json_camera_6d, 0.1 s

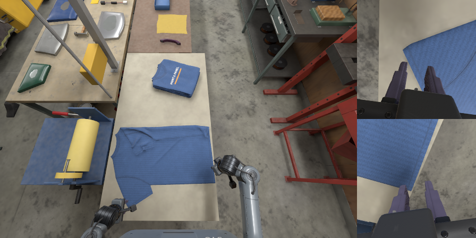R 219 273 788, 0 36 93, 85 -49 18, 30. L -295 476 761, 0 36 93, 0 -93 36, 32. Base. Head 0 69. Camera 981, 0 -36 -93
{"right": {"position": [0.219, 0.273, 0.788], "rotation": [-0.520, -0.795, 0.312, 0.854, -0.486, 0.185], "gripper": 0.030}, "left": {"position": [-0.295, 0.476, 0.761], "rotation": [-1.000, -0.003, -0.003, 0.002, -0.932, 0.362], "gripper": 0.032}, "base": [0.000, 0.000, 0.000], "head": [0.000, 1.201]}

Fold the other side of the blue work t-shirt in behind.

{"right": {"position": [0.218, 0.288, 0.793], "rotation": [-0.620, -0.730, 0.287, 0.784, -0.580, 0.221], "gripper": 0.030}, "left": {"position": [-0.295, 0.479, 0.766], "rotation": [-1.000, -0.003, -0.003, 0.002, -0.932, 0.362], "gripper": 0.032}, "base": [0.000, 0.000, 0.000], "head": [-0.001, 1.201]}
